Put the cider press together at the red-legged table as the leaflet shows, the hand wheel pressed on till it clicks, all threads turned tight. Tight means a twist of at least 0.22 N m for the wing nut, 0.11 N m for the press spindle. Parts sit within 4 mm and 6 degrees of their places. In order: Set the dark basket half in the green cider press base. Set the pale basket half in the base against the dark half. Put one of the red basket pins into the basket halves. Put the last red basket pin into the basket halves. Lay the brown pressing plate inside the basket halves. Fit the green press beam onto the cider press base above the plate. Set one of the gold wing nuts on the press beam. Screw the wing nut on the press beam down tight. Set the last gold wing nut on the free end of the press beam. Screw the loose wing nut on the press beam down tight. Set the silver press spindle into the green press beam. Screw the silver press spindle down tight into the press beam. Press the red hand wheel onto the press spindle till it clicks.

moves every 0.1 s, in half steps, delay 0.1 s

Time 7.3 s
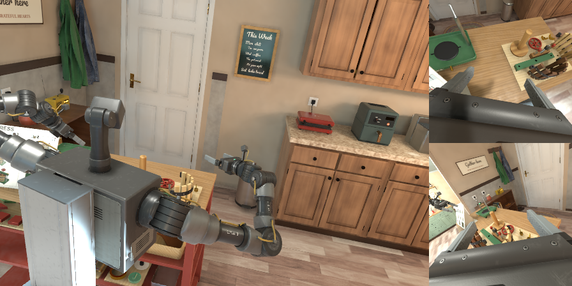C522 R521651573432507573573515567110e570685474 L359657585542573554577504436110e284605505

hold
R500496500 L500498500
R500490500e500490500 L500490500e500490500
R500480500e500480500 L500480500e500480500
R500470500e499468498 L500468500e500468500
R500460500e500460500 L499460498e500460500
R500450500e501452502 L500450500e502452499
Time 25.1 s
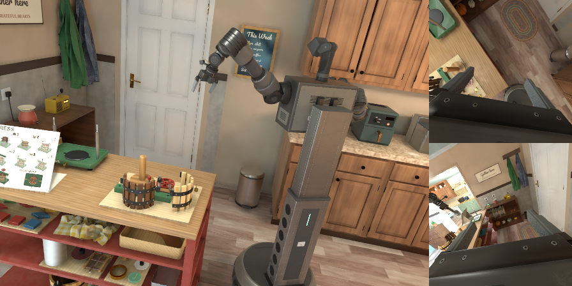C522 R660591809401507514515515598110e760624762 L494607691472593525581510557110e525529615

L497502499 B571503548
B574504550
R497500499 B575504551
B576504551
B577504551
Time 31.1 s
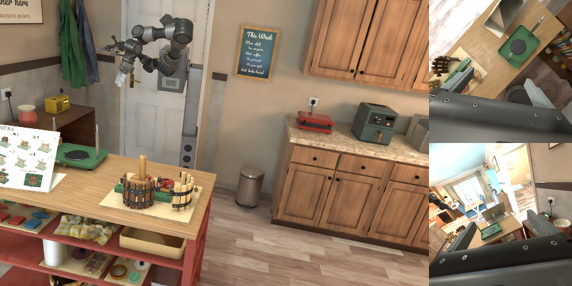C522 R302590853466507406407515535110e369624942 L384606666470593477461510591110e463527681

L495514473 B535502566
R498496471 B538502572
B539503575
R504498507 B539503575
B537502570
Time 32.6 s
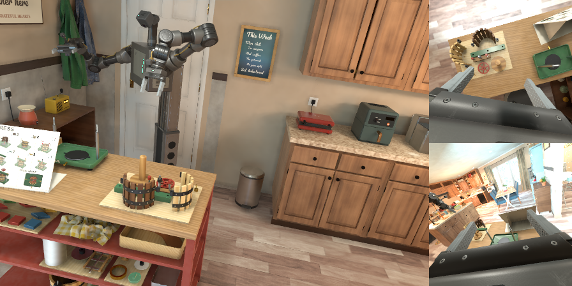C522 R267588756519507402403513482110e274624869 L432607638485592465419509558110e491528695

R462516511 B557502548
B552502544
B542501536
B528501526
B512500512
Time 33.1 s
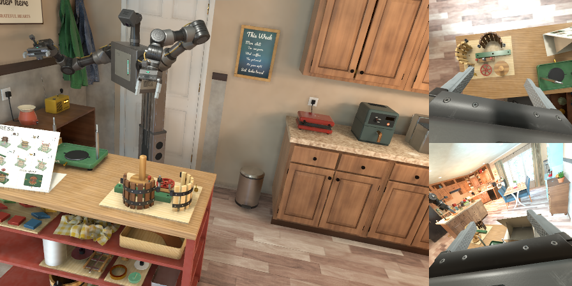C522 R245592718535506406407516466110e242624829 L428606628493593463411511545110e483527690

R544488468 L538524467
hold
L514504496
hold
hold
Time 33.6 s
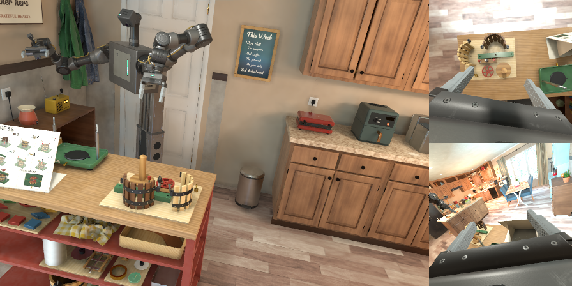C522 R252589708537508407408514465110e239624821 L436609621492593464410508543110e483529689

hold
hold
R515496491
hold
hold
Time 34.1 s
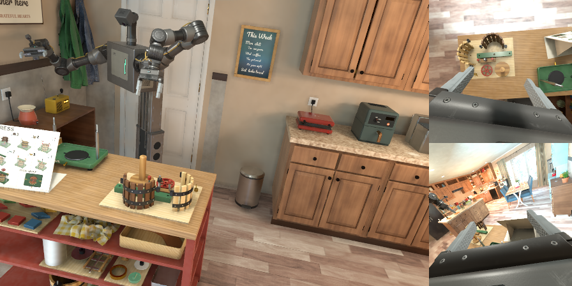C522 R247591712537507407408515464110e239624821 L431607625493593463410510543110e484529689

hold
L488494507500498500500
L496502498500492504500
L512518478502484511500
L527534460504476518500e527548479
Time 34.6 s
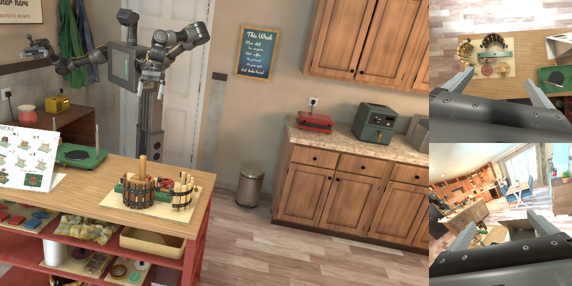C522 R247591712537507407408515464110e239624821 L432607624493593463409509541110e484529689

L534548448506468522500e532566468
L532560445509460525500e534582460
L527576445511454526500e530592453
L521594442516452526500e522602444
L517614440520448525500e511614434
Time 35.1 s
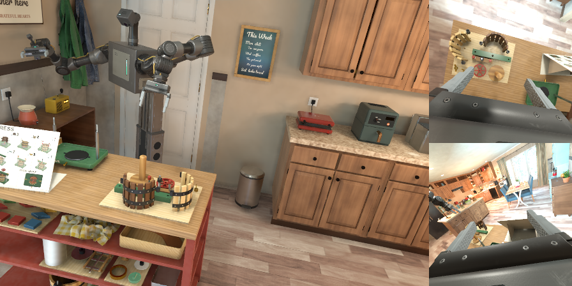C522 R249590710537507407408515464110e239624821 L440620613485593466402489513110e491546681

L512634439524446523500e496622425
L501650441527446516500e481622420
L486656447527450509500e457616411
L470652455526454500500e441610409
L457638461525458494500e421596410
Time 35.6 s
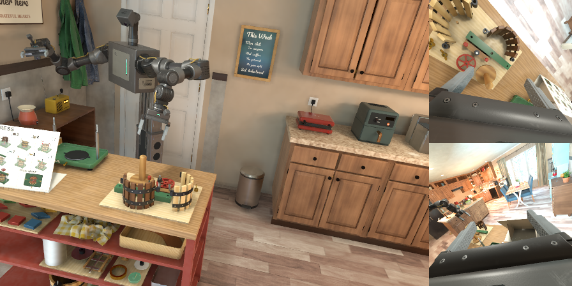C522 R249590710537507407408515464110e239624821 L441652598481596478409474467110e489574663

L450622461520462487500e408582411
Re499498503 L450604458514464482500e395564417
L452578452507470477500e387546424
L456550445499474472500e382524432
L461526444494476471500e383506441
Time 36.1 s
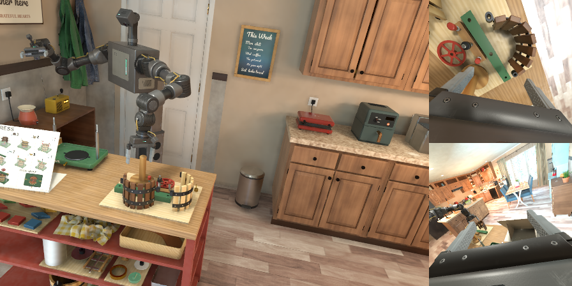C522 R248591710537507407408515464110e239624822 L430681588496599490423490438110e466593642

L466500441489478471500e391496452
L472480440486482473500e399490462
L477470444484486477500e413486469
L483464449483488480500e428480479
L488466458485490483500e442482486
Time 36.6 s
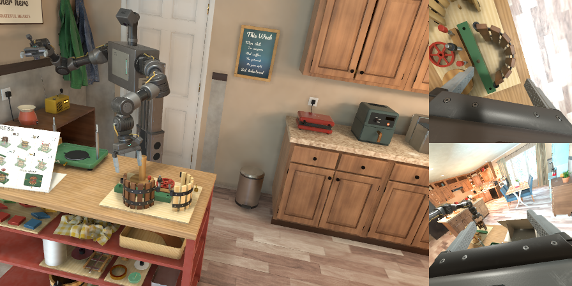C522 R248590711537507407408515465110e239623822 L422681574519597483433501425110e441592631

L493472469488494489500
L496482482493496493500
hold
hold
hold
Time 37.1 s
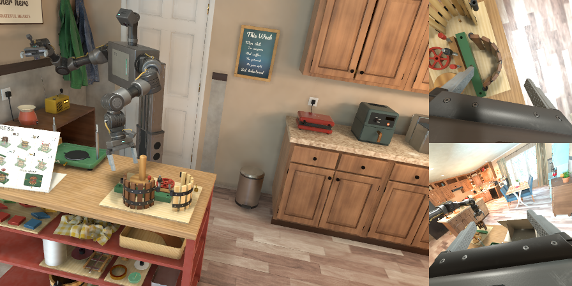C522 R248591711537507407408515464110e239624822 L420675567529593477438500422110e432589629

L501504502500500500460
R499506506504502502500 L502514499500500500460
R496514512509504504500 L505528497500500500460
R493522519516506507500 L507542493500500500460
R491526524521508508500 L510550494500502500460
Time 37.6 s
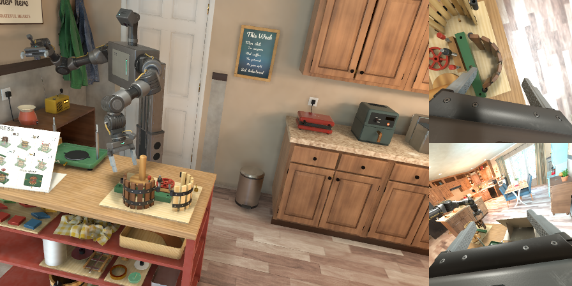C522 R248592712536510407407515466110e239623823 L421678567529593477438500422092e431591629

R490536530528510511500 L507546493498502501473
R490542537534512514500 L507534496
R489550547539516518500 L503516498
R485556556545518519500
R487560562547518518500e488426538
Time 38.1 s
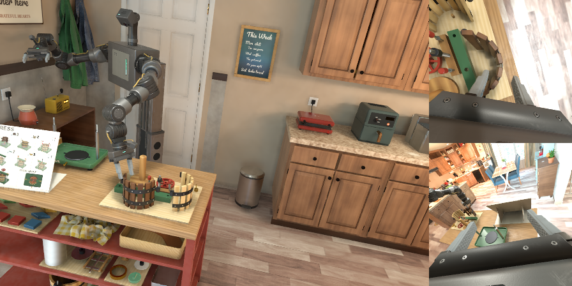C522 R246601719525536410403512478110e236614829 L422687565529593476437500422050e429596629

R487562567549520519500e488412533
R490562572550520521500e491416527 L500500500
R492560575550520521500e493424511
R496558578550518521500e495420508
R498556577548518520500e498410504
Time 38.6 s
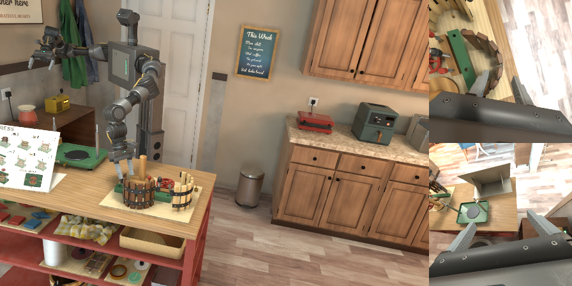C522 R243616736502571429400500497110e234596836 L422687565529593476437499422050e429596629

R501554577547518518500e502394499
R502552579547518518500e504390488
R504546575543516516500e507398481
R505538565536514513500e509412473
R503532554531512512500e509426469
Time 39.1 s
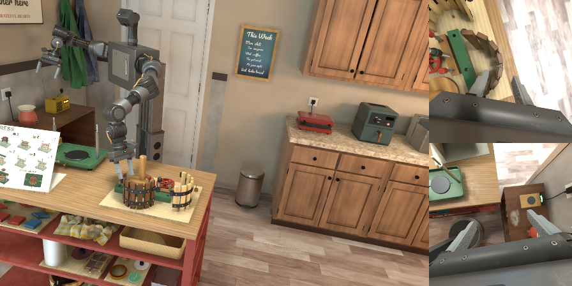C522 R243629754481590461402483509110e234572836 L422687565529593476437499422050e429596629

R502526546525510510500e508442467
R502518534519506507500e506460472
R503514524512504504500e505474481
R501508513508502502500
hold
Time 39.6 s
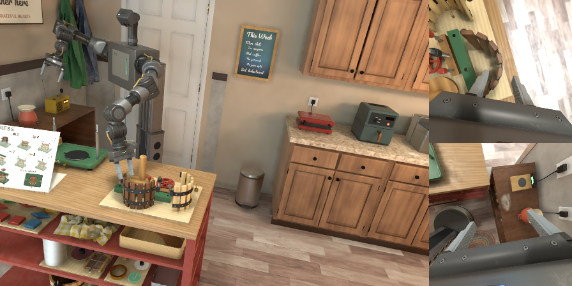C522 R243635764471594480404473512110e236559830 L422687565529593476437500422050e429596629

R501500502
hold
hold
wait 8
L498500501
hold
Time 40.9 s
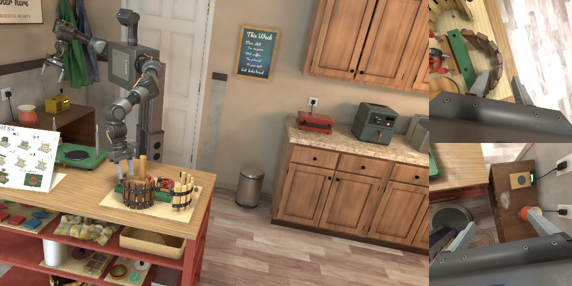C522 R244635765471594482405473512110e236558829 L422687565529593476437500422050e429596629

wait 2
L500500500
L500504500
L502508499
L503512501
L503512501502498499500
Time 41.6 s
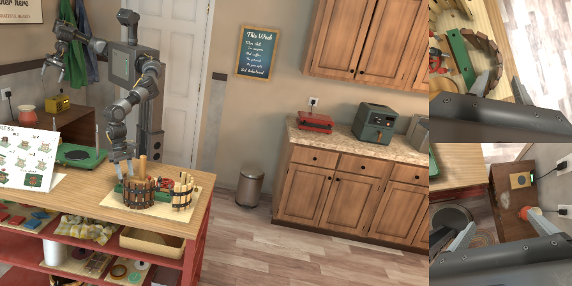C522 R244635765471594482405473512110e236558829 L422688565529593476437500422050e429597629

L500512500
L502512499
L503512498
L505512497
L503512498
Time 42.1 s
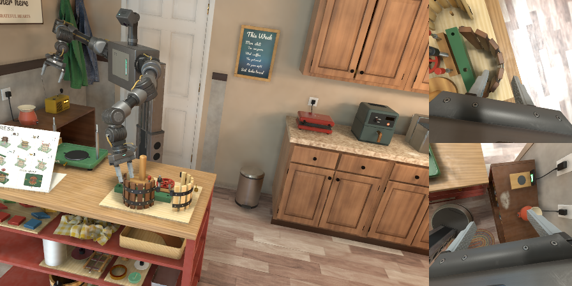C522 R244635765471594482405473512110e236558829 L423691565529593477438501422050e427599629

L504512500
L503512498
L503512498
L502512499
L503510498
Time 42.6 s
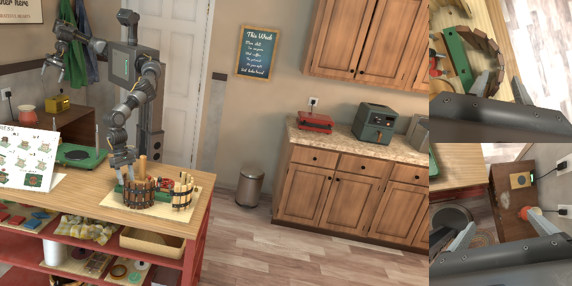C522 R244635765471594482405473512110e236558829 L424694564529593477438501422050e425601629

L505510497
L505512497
L503512498
L503510498
L503510498
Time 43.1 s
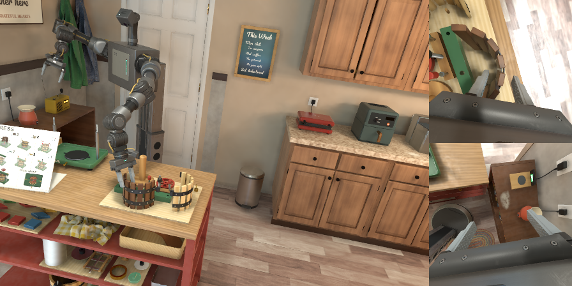C522 R244635765471594482405473512110e236558829 L425697564529593477438501422050e424604629

L503512498
L503512498
L502512496
L504510495
L503512498
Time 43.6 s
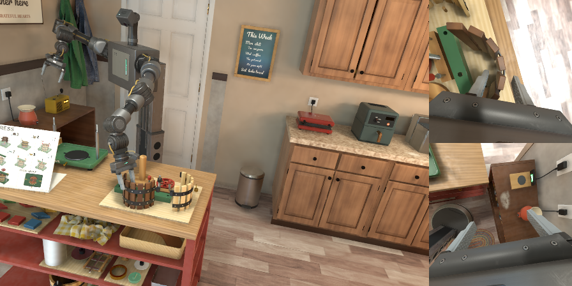C522 R244635765471594482405473512110e236558829 L425700563529593477438501422050e422606630

L503512498
L503510498
hold
hold
L500500500501500502460
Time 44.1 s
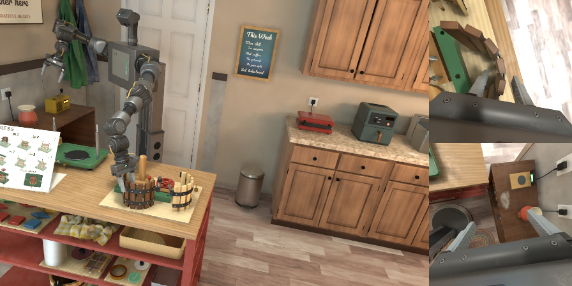C522 R244635765471594482405473512110e236558829 L426703562529593477438501422050e420609630

L500500500501500502460
L500500500500500500460
L500500500500500500460
L500500500500500500468
hold
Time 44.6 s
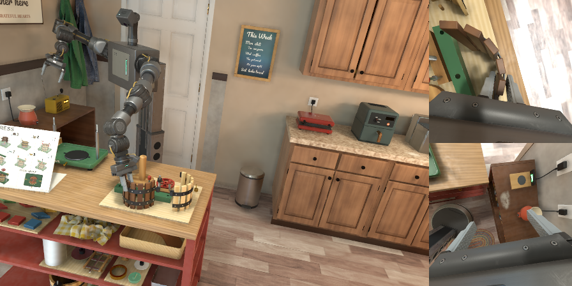C522 R244635765471594482405473512110e236558829 L426703562529593478438500422017e420609630

hold
hold
L498482501
L498460501
L501432502
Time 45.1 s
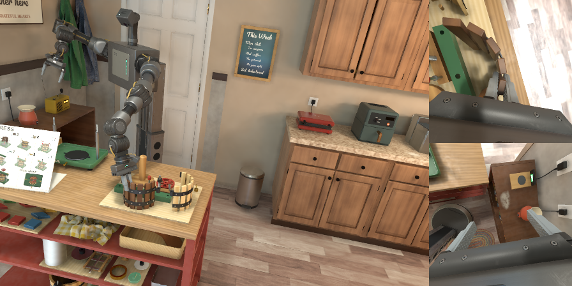C522 R244635765471594482405473512110e236558829 L426702562529593478438500422012e420608630

L499412506500502500500
L493392507
L485378509502504499500e535420500
L473370514501508502500
L462366519500512504500
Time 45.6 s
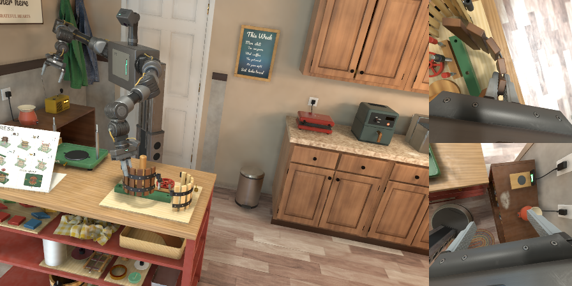C522 R244635765471594482405473512110e236559829 L425681563528593477436500423012e431593629

L448370525498518508500e542424511
L433376532495524515500e544424515
L418390542493534523500e561436523
L401404549491544527500
L389424560491554520500e542470519
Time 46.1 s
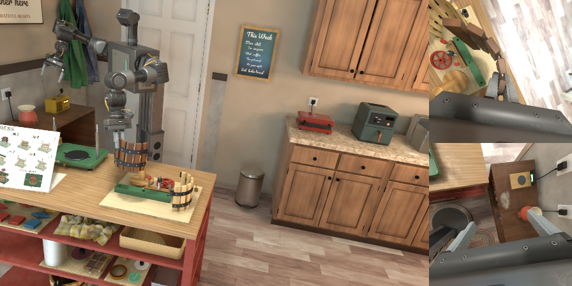C522 R244635765471594482405473512110e236558829 L411651569514594470424491435012e443575632

L383440565492562510500e510470508
L379458575495568496500e478466499
L381470578499570487500e454458493
L389478583498572482500e442452494
L397478585497574480500e440456495
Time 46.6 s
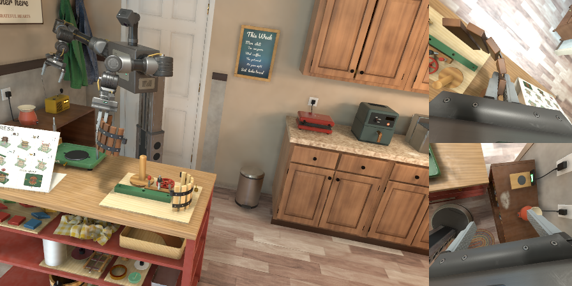C522 R244635765471594482405473512110e236559829 L384637585492593464403484481012e444567634

L408480587496576482500e444462497
L415480588496576482500e445466499
L423480588496574482500e444466501
L428482592496574482500e443468503
L431480594494574483500e447466505
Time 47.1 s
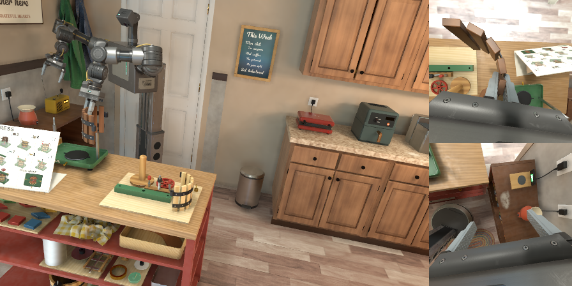C522 R244635765471594482405473512110e236559829 L362633606485594468409500542012e431558633

L436480598492574484500e444456511
L443480601492572484500e443446519
L447478608492574484500e443446521
L453478614492574486500e443454521
L456480619492574486500e441458522
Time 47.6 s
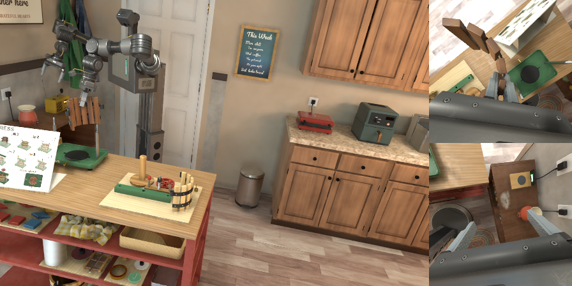C522 R244635765471594482405473512110e236559829 L347629630481594474452514587012e417547636

L459482627493572488500e434458527
L461486635495572489500e431464529
L465502641506570494500e442486517
L470526641518566498500e451522497
L474556633529556505500
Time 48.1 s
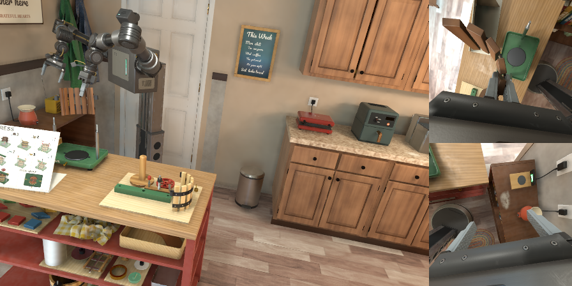C522 R244635765471594482405473512110e236559828 L337626660476596483512520597012e402539642

L480580616534546509500
L486602591530534510500
L489616573521526508500
L491626555510516505500e448616480
L493630542505510504500e450614491
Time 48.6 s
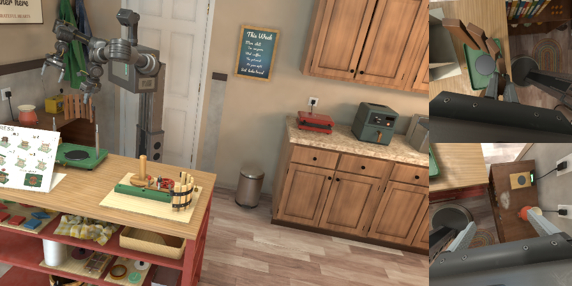C522 R244635765471594482405473512110e236558829 L332646687470594515548501588012e392559635

L496630528e459616495
L499626517501502502500e475612497
L501616506
L503606501498500501500
L500580486
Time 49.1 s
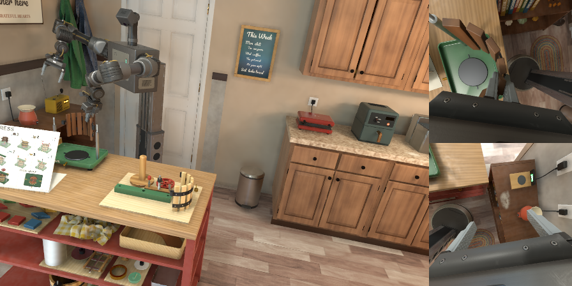C522 R244635765471594482405473512110e236559829 L331677694469593519553500585012e383587633

L499558475
L497538469
L499524472
L499514479
L500506488
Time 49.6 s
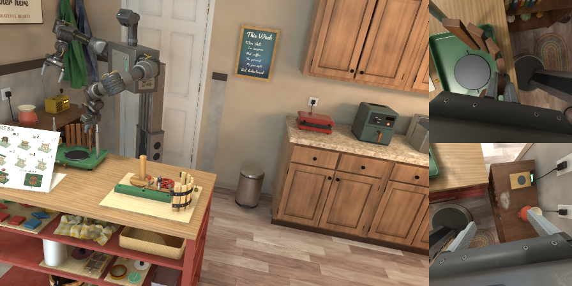C522 R244635765471594482405473512110e237559829 L330691689469593519553500585012e387598633

L500502496
hold
hold
hold
hold
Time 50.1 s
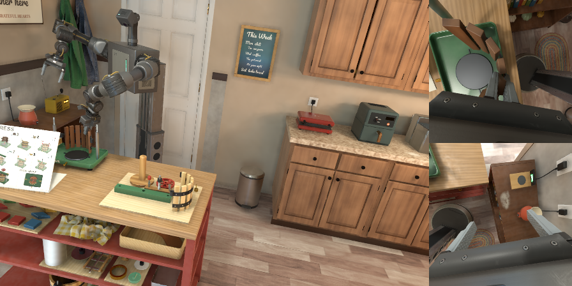C522 R244635765471594482405473512110e237559829 L330692687469593518553501585012e388599633

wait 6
L500500500
L501504497501498502500
L501508494501496502500
L500508493
L500508493499496503500
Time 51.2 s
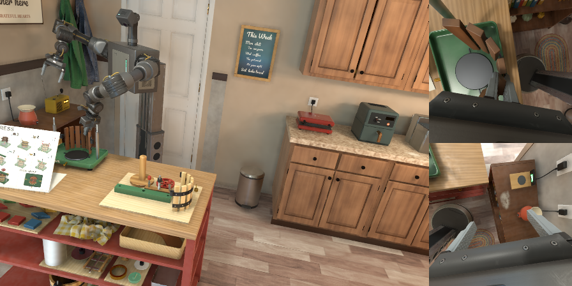C522 R244635765471594482405473512110e237559829 L330693687469593519551500586012e389600632

L500508493
L500510493498496501500
L499508494
L500510496500498500500
L499510498
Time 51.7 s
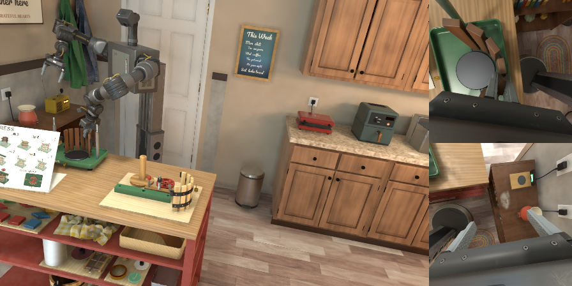C522 R244635765471594482405473512110e237559829 L330696685468593517549501587012e390602632

L501510497
L500504500
L500498500
hold
L500498500
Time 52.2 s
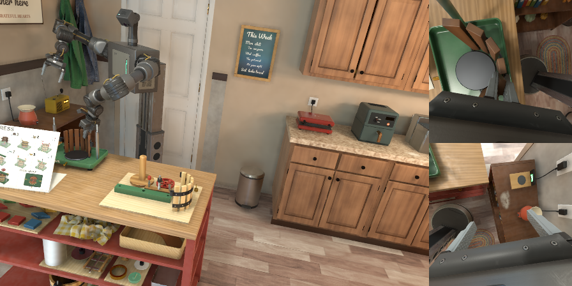C522 R244635765471594482405473512110e237559829 L330697685468593517549501587012e390603632

hold
hold
hold
hold
L500502500500500500520
hold
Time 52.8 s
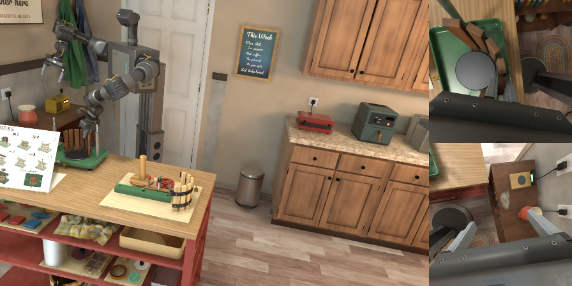C522 R244635765471594482405473512110e237559829 L330697685468593517549501587012e390603632

hold
hold
hold
hold
hold
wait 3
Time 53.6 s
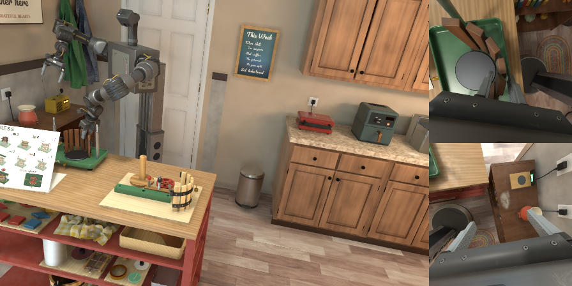C522 R244635765471594482405473512110e237559829 L330697685468593518549501587032e390603633

hold
L503500501
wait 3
L505482497
L512462493
L519442488
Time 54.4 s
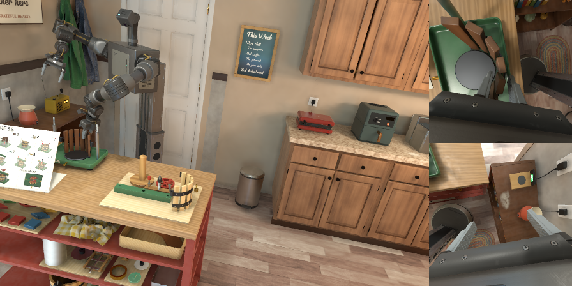C522 R244635765471594482405473512110e237559829 L330697685468593518549501587032e391603632

L525428487
L522410486
Re500500500 L519394481499496498500e525410491
L526388465494486494500e526394496
L536392445486476490518e529388501
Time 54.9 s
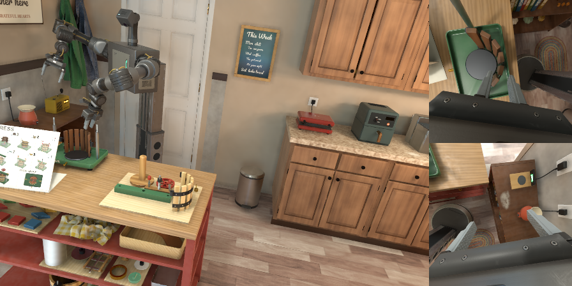C522 R244635765471594482405473512110e237559829 L336675681467593516547501588032e399583629

L553412422473462486500e515392509
L565430403464448484500e500398519
L572452392468434487500
L576464387478426495500
L580480387491422501500
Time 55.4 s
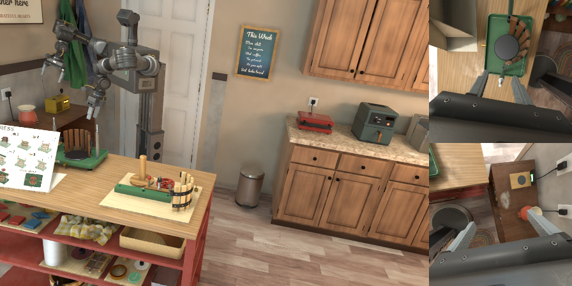C522 R244635765471594482405473512110e237559829 L348657663476596488516516597050e403564631

L583494387500422504500
L587510385504424507500e617524496
L584526389504430507500e610534500
L574546403501444506500e586542503
L560566418498458504500
